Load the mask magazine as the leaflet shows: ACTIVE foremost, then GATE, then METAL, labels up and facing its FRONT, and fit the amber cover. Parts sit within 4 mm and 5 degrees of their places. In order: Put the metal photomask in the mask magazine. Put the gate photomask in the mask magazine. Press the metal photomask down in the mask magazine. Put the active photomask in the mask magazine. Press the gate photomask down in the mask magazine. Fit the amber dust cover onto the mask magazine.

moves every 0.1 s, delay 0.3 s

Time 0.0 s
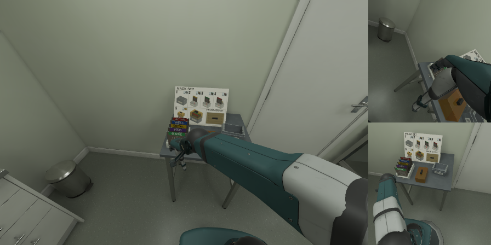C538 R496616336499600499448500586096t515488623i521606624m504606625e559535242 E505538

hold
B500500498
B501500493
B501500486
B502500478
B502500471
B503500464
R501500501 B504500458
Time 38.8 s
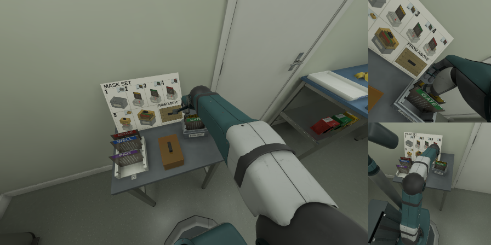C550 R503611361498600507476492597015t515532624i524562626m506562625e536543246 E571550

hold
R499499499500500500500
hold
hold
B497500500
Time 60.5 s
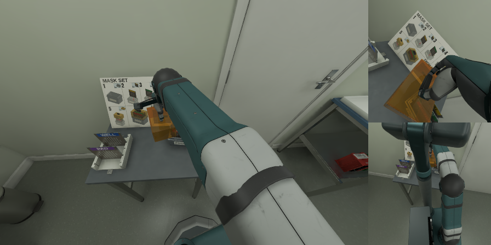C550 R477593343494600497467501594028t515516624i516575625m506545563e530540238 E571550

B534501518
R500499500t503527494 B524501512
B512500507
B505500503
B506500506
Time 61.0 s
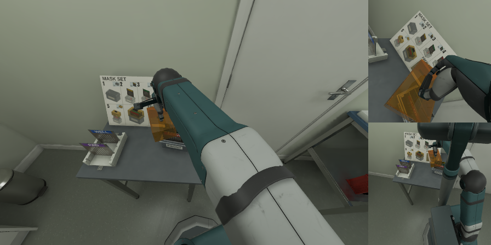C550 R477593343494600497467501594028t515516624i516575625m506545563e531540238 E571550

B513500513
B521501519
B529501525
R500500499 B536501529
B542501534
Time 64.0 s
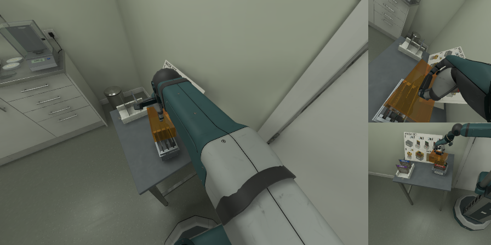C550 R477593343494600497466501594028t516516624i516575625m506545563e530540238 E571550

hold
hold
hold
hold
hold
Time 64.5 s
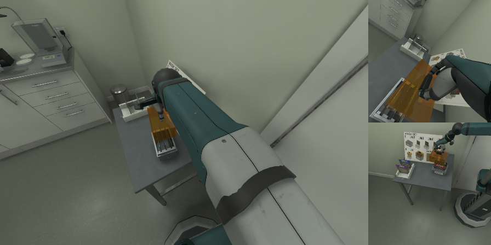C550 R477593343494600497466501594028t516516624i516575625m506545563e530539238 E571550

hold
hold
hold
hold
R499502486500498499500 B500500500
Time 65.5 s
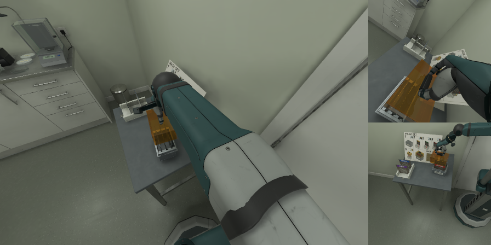C550 R477595337495600496464502593028t516516624i516575625m506545563e532537233 E571550

R500515499
hold
hold
hold
hold
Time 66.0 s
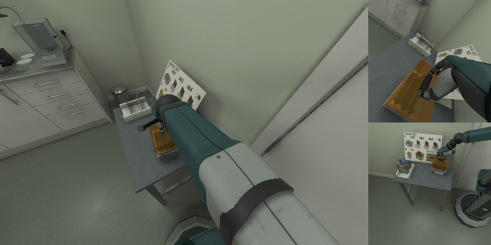C550 R477609336496600496463502593028t516516624i516575625m506545563e531538234 E571550

hold
R500501500
R500503501
R500505501
R500506500
R501507499
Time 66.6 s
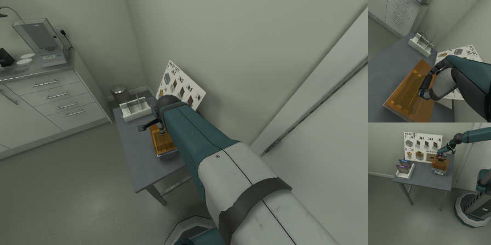C550 R477609336495600496463502593028t516516624i516575625m506545563e531538235 E571550

R501507500
R501507500
R501506499
R500504499
R500502499
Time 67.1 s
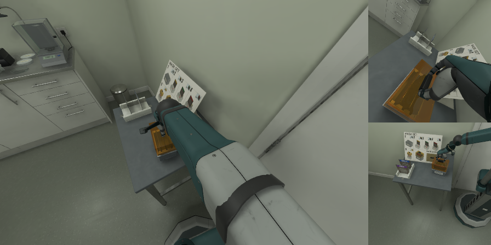C550 R477613336496600496463502593028t516516624i516575625m506545563e531538235 E571550

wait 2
R501501500500500500500t501521496i502480496
Rt500507499i500493499
R500500500t500499500i500501500
Rt500497500i500503500
Rt500495500i500505500
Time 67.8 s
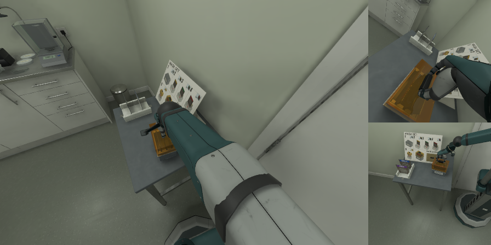C550 R477615336495600496463502593029t516516624i515576625m506545563e531538236 E571550

Rt500492500i500510500m500499505
Ri500508500m500500506
Rt500497500i500504500m500500506
Rm500500506
Rm500499505
hold
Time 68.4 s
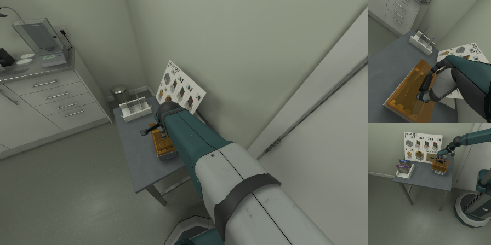C550 R477615336495600496463502593041t516508624i515585625m506544567e531538236 E571550

Rm500500502
hold
hold
R500497500
R500487500
R501475498
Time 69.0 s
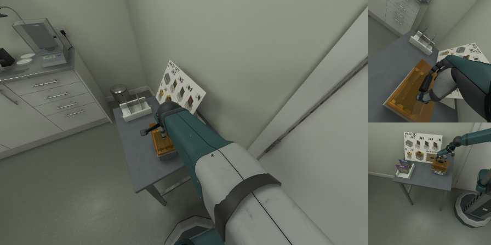C550 R477615336495600496463502593042t516508624i515585625m506544574e531538236 E571550

R505465490
R510460481
R514461472
R516466468
R514474472
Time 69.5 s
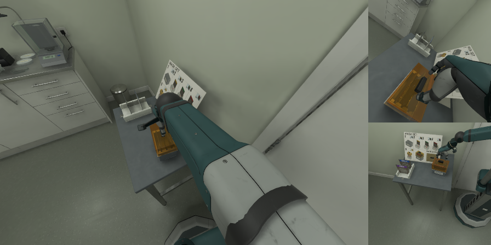C550 R479602332495600496463502593042t516508624i515585625m506544574e534535230 E571550

R511482480
R505491490
hold
hold
hold
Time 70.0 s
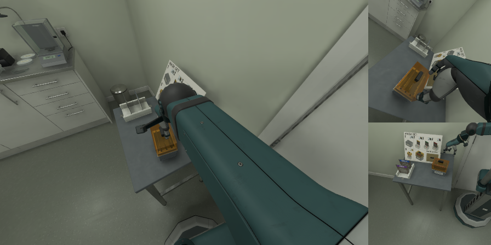C550 R485590321495600497464501593042t516508624i515585625m506544574e540531217 E571550

hold
hold
hold
hold
hold
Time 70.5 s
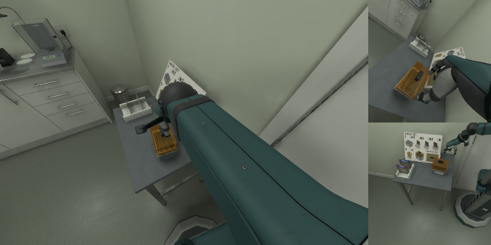C550 R485590320496600496463502593042t516508624i515585625m506544574e540531217 E571550

hold
hold
hold
hold
hold
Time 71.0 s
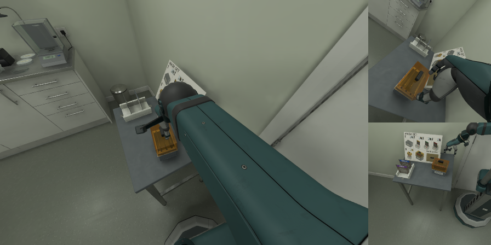C550 R485590320496600496463502593042t516508624i515585625m506544574e540531217 E571550

done
